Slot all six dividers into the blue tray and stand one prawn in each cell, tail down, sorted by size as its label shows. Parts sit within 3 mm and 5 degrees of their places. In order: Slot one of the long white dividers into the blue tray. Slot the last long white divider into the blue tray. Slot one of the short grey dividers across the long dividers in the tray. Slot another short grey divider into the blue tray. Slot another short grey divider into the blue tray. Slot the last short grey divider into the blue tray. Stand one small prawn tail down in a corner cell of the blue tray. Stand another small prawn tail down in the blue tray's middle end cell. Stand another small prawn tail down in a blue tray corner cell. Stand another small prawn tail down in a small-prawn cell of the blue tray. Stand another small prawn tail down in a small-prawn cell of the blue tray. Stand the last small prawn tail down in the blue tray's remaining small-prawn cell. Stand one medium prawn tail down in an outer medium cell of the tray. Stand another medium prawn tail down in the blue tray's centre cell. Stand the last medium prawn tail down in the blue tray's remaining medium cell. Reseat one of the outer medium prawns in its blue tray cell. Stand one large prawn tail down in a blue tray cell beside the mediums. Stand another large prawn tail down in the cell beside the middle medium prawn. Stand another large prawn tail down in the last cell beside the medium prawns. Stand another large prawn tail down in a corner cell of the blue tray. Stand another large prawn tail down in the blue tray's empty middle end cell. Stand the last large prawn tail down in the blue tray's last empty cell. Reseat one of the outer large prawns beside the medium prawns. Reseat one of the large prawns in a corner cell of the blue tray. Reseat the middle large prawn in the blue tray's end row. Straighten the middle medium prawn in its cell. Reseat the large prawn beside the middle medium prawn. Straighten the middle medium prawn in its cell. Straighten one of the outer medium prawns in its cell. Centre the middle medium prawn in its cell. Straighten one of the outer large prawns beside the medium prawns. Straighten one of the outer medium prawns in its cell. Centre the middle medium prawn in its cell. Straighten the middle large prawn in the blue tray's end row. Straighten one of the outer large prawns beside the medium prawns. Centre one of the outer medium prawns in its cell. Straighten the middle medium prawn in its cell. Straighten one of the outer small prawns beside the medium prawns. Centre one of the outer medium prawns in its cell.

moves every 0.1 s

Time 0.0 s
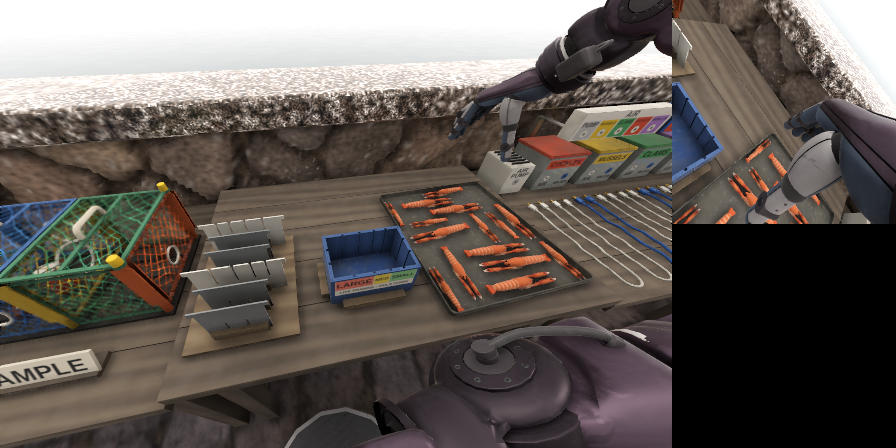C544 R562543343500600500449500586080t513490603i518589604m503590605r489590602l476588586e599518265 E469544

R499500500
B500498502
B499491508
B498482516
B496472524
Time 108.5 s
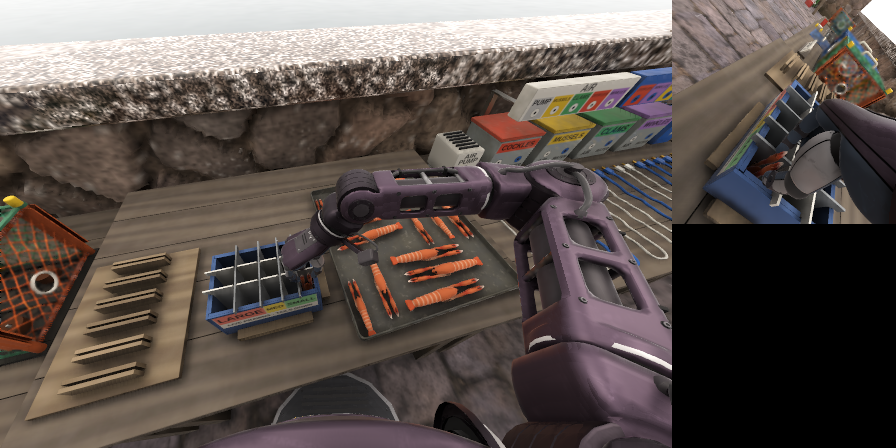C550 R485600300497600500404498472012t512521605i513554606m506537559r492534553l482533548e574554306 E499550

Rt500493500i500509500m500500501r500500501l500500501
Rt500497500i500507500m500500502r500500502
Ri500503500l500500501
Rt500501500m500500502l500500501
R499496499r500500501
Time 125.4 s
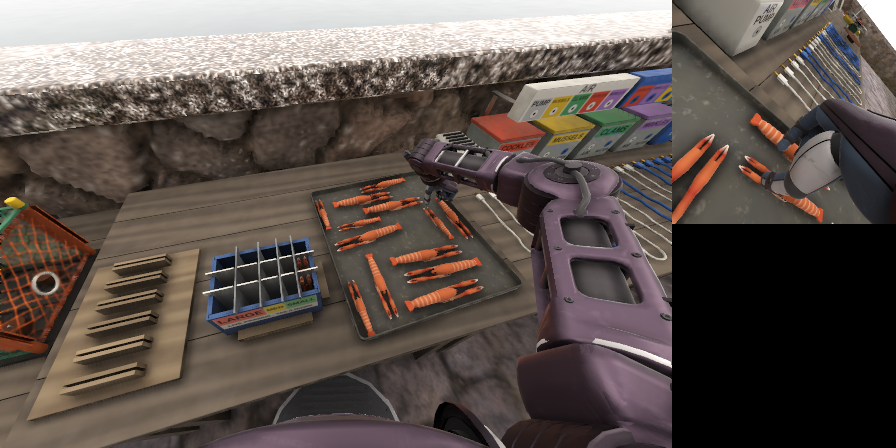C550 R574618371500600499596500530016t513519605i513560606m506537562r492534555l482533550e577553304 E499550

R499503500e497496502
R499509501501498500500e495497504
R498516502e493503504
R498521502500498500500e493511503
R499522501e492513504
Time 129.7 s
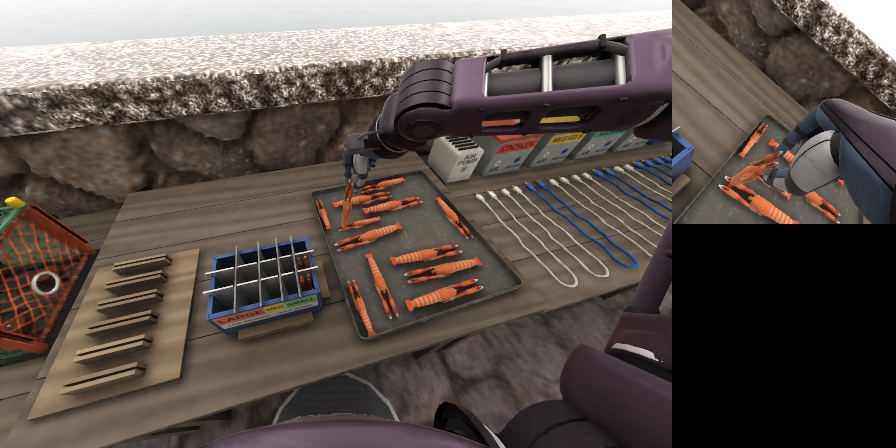C550 R506569332488599493457501590009t513523605i513553606m506537560r492534553l482533548e583515289 E499550

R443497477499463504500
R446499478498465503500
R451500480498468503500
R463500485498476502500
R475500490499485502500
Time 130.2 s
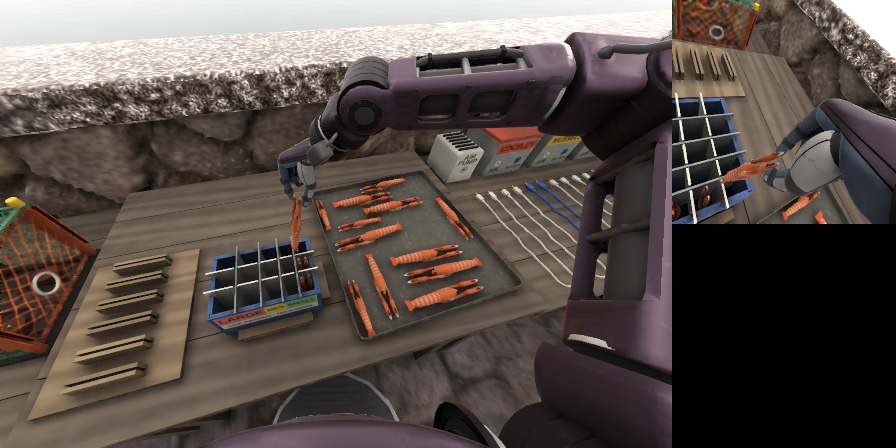C550 R482569322490598484416501554009t513523605i513553606m506537560r492534553l482533548e571521299 E499550

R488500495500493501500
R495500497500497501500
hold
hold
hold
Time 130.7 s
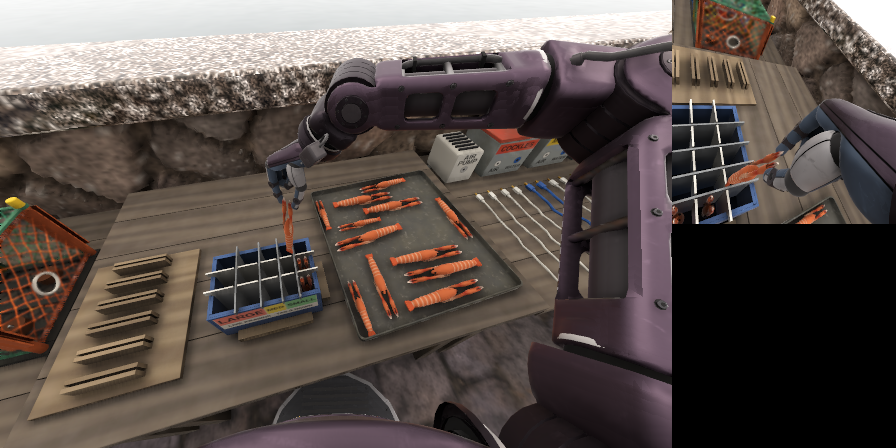C550 R479569321490598483413500548009t513523605i513553606m506537560r492534553l482533548e569522301 E499550

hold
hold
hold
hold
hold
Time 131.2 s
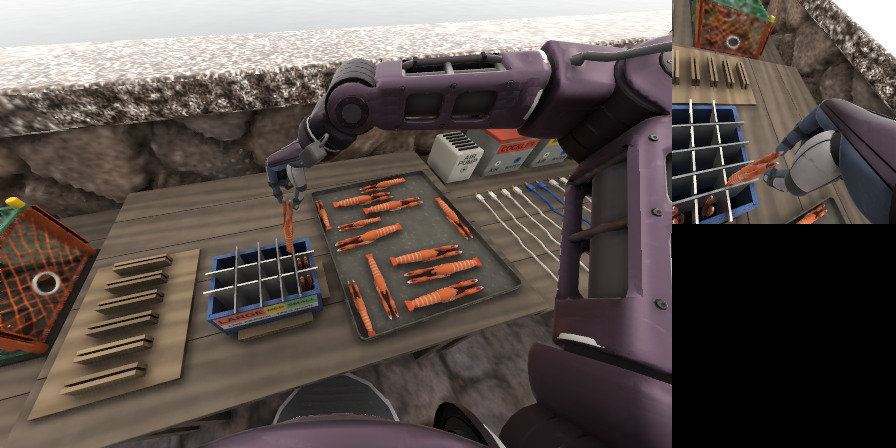C550 R479569321490598483413500549009t513523605i513553606m506537560r492534553l482533548e569522301 E499550

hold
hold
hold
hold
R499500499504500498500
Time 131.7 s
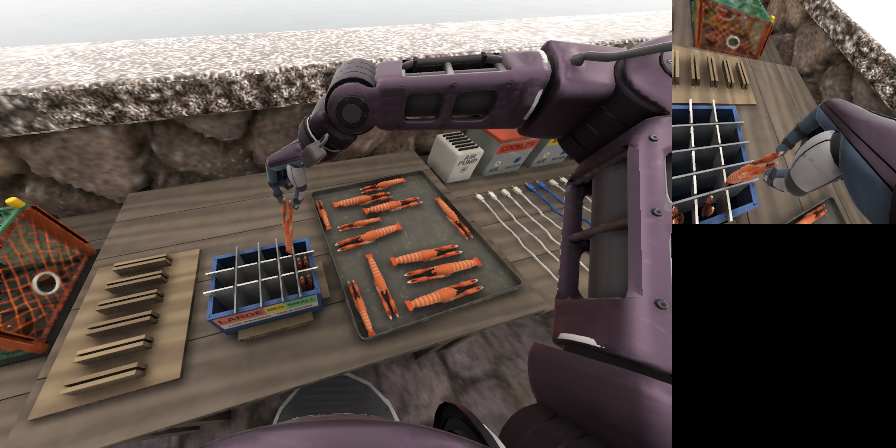C550 R479569321490598483413500549009t513523605i513553606m506537560r492534553l482533548e569522301 E499550

R499500499508500495500
R499502498514500492500e489477492
R498504497518500490500
R498507496515500491500
R499509497509500495500
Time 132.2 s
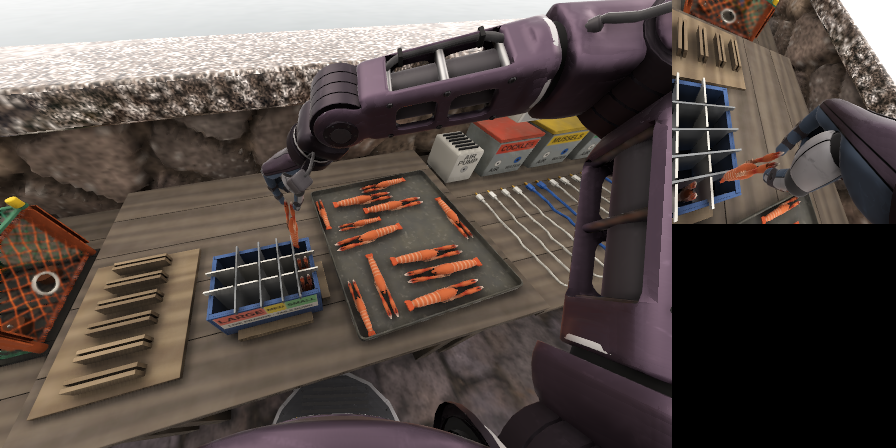C550 R480571321503600504413500549009t513523605i513553606m506537560r492534553l482533548e564513298 E499550

R500507499504500498500
hold
hold
hold
R498506499
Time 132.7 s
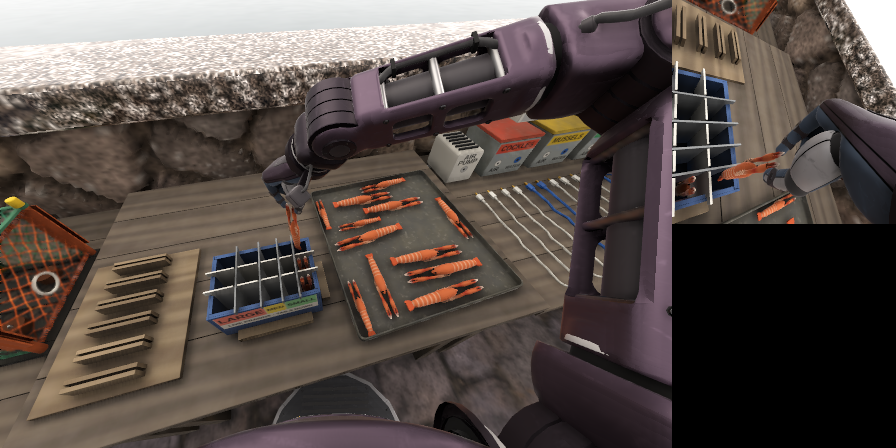C550 R480572321504600508413500549009t513523605i513553606m506537560r492534553l482533548e563512298 E499550

R499514499
R499525499501500499500
R499532499
R498538499501500499500
R499539499501500499500e493522513
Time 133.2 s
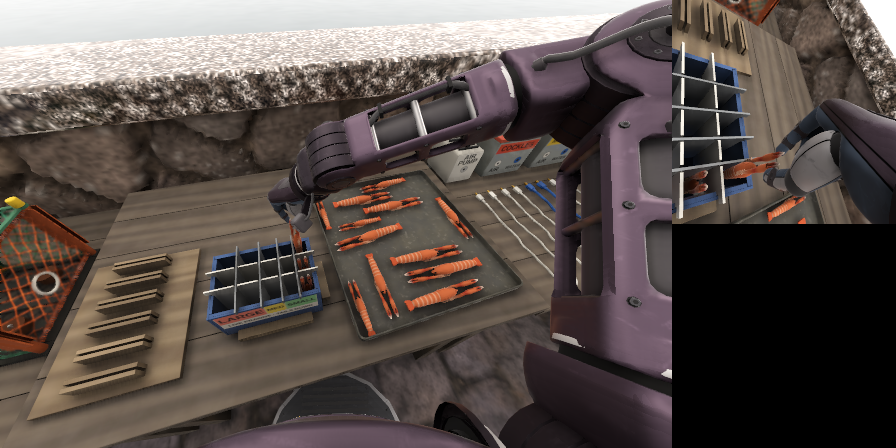C550 R480585321505599509413500549009t513523605i513553606m506537560r492534553l482533548e562519302 E499550

R499537499502500499500e493521512
R499532498e495521510
R499523499
R499514499
R499506499
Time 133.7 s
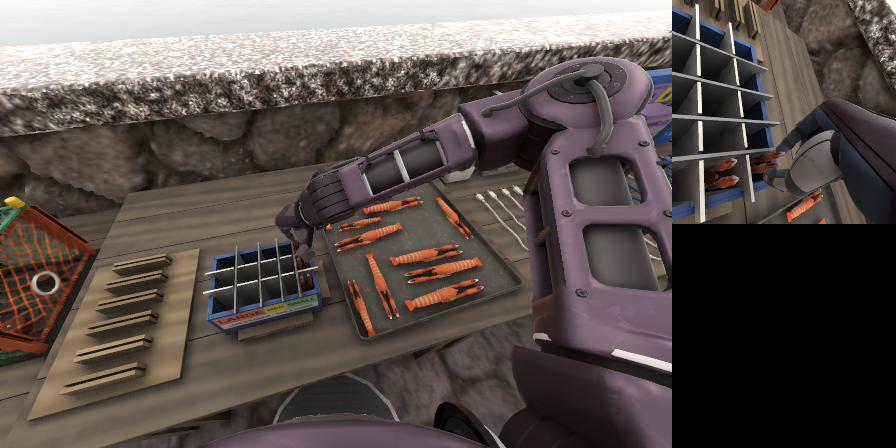C550 R480599321506599510413500549009t513523605i513553606m506537560r492534553l482533548e559528307 E499550

hold
hold
hold
Rt500503500i500497499r500501499
Rt500501500i500499500r500500499
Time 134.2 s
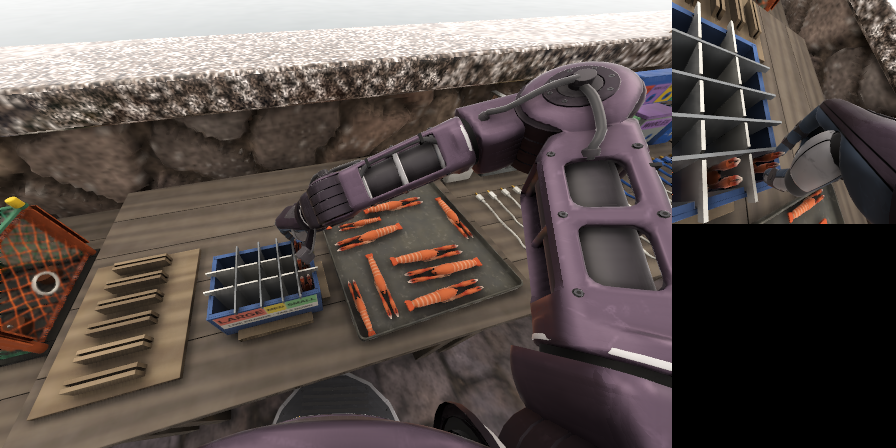C550 R480600320506599510413500549009t513523605i513553606m506537560r492534553l482533548e559528307 E499550

Rt500499500i500501500r500500501
Rt500497500i500503500r500500501
Rt500495500i500505500
Rt500493499i500508499m500500501r500500501l500500501
Rt500497499i500506499m500500502
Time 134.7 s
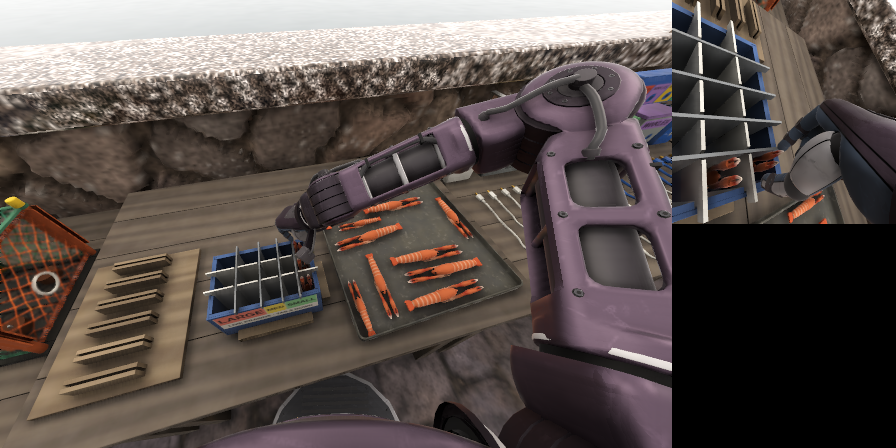C550 R480600320506599510413500549019t512517604i513560606m506537560r492534554l482533548e559528307 E499550

Rt500499500i500503500r500500501l500500501
R499499499r500500501l500500501
R499493499i500499500m500500501l500500501
R500485500
R500476501
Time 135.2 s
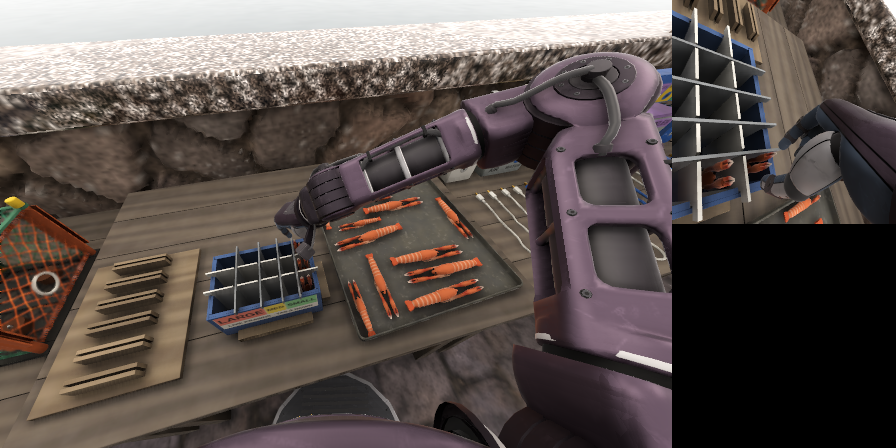C550 R480596321506599510413500549019t512517605i513561606m506537562r492534555l482533550e560526306 E499550

R501471503
R502473504
R502479505e504484491
R501489503
hold
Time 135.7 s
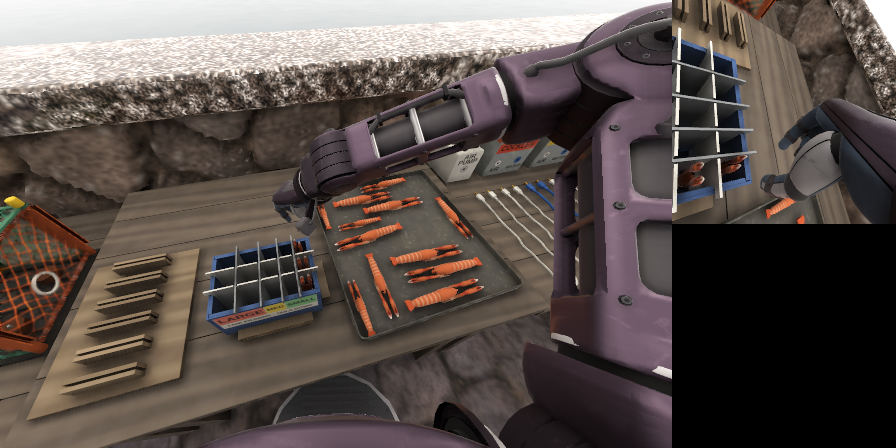C550 R481586323506599511413500548019t512517605i513561606m506537562r492534555l482533550e562518302 E499550

hold
hold
R503502505500504500500t500504499i500496499
R508505511499508501500m500500498r500500499l500500499
R517512523499515502500m499500500r499500500l501500500
R524519532498521503500i500499500m500500499r500500499l500500499
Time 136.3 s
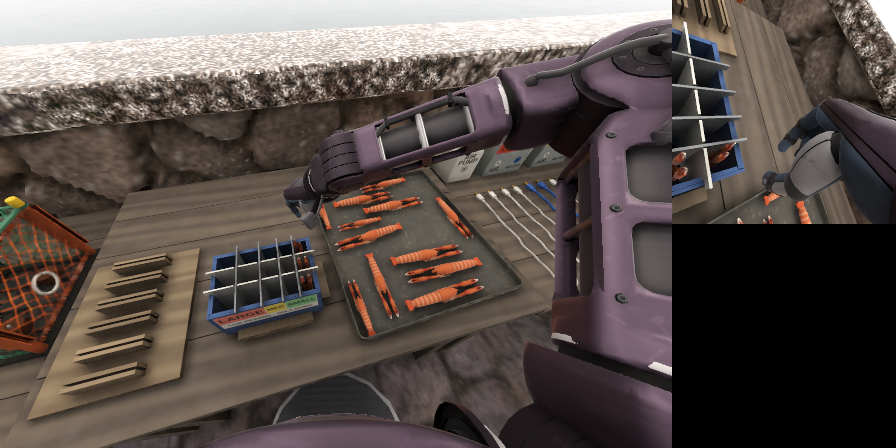C550 R486589329505599508420499561014t512521604i513558605m505537561r491534555l482533549e564520303 E499550

R528528537498525503500t500499501i500502501m500500501r500500501l500500501
R529535538497525503500
R528540536498524503500e508530507
R527542535498524503500
R524540532498522502500
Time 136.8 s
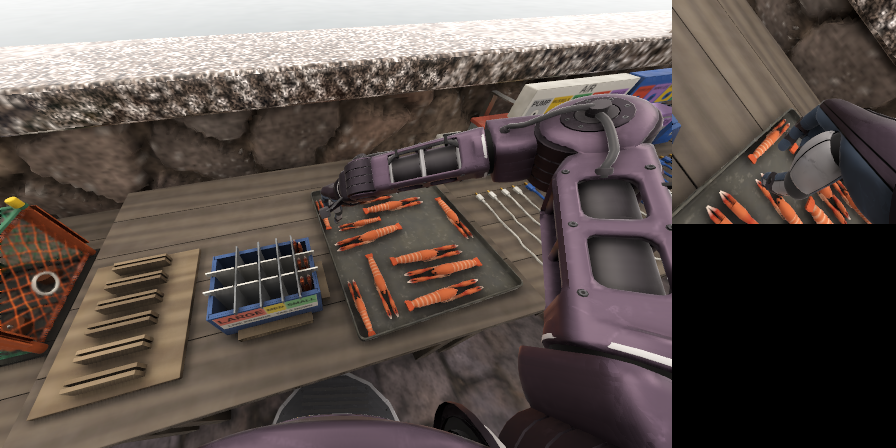C550 R500608347502600502452499588016t512519605i513560606m505537562r492534556l482533550e569535305 E499550

R522537529498520502500
R517527522499515502500
R511517514500510501500
R505507506501505500500
hold
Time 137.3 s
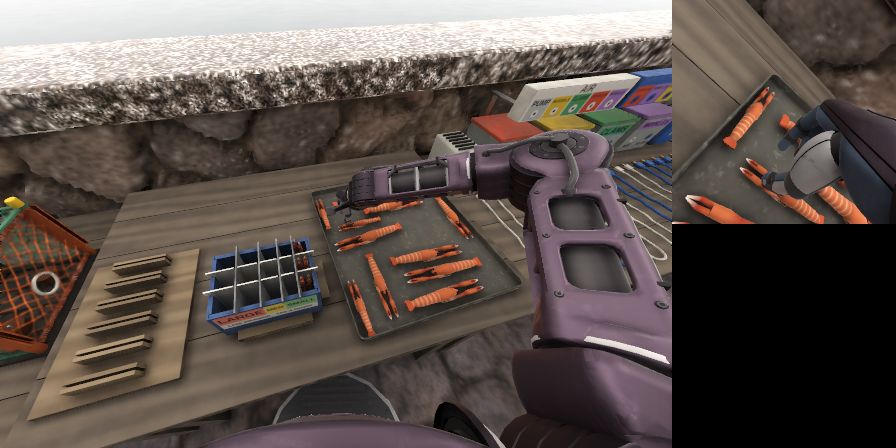C550 R506618355500600500470500595016t512519605i513560606m505537562r492534556l482533550e569545307 E499550

R499500500
R499499499500500500500
hold
R499499499
R498503499
R498509498500501500500
R498516498e497510502
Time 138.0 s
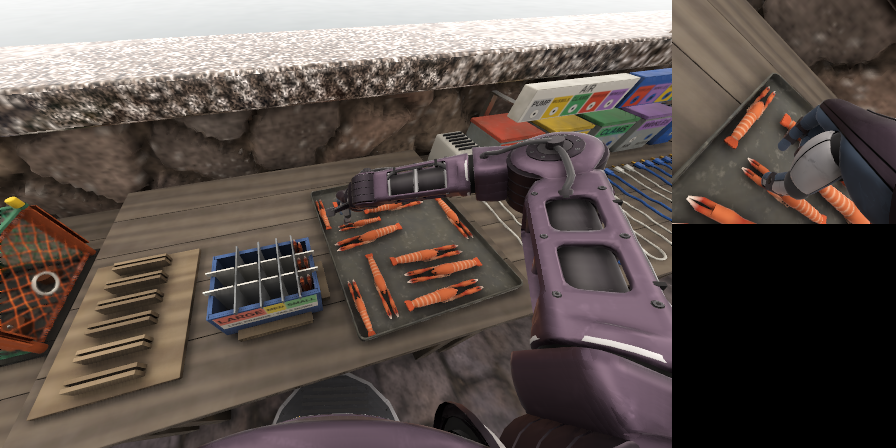C550 R506619355500600500470500596016t512519605i513560606m505537562r492534556l482533550e569546307 E499550

R498522498e494511503
R498522498e494514503
R498519498
R499512499
hold
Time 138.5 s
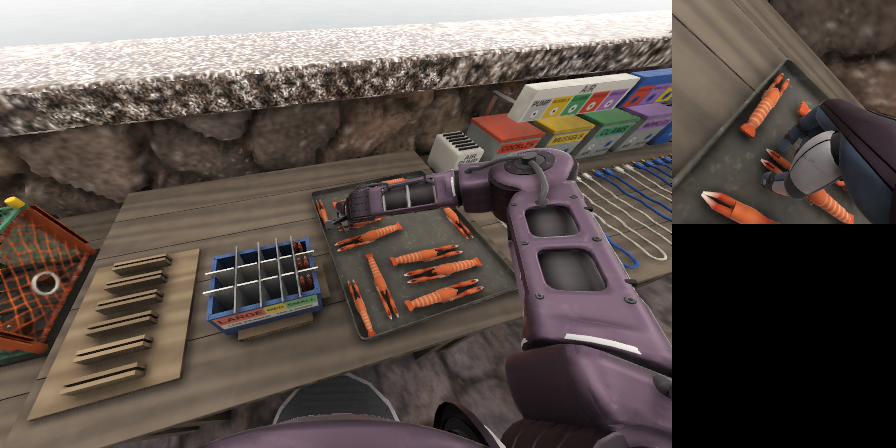C550 R506629355500600500471500596016t512519605i513560606m505537562r492534556l482533550e567552308 E499550

R500501499
hold
Rt500506500i500494500
hold
Rt500506500i500493500
hold
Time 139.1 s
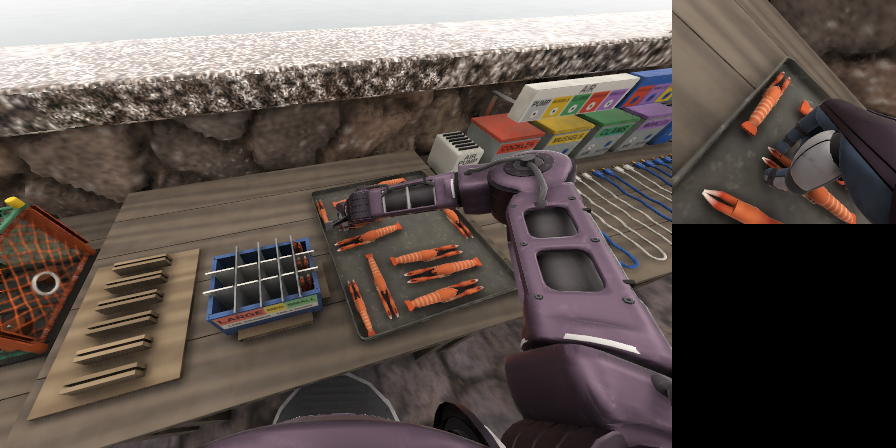C550 R506629355500600500471500596010t512524605i513556606m505537562r492534556l482533550e567552308 E499550

R499500499t500504499i500495499r500500499l500500499
Rm500500498r500500498
Rl501500498
Rm500500498r500500498
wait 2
R499492499
R500482499
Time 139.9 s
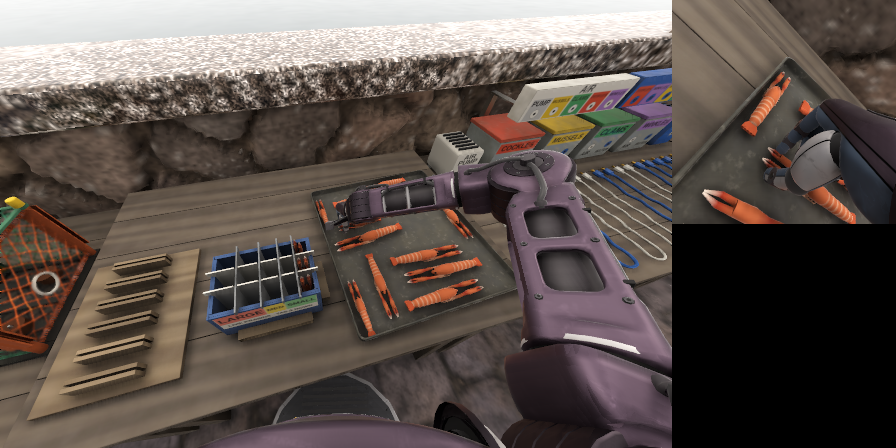C550 R506629355500600500471500596009t512524605i512555606m506537560r492534553l482533548e567552308 E499550

R500468500
R501458500e505471496
R503449501e507464493
R505444501e509462490
R505439500e510461487
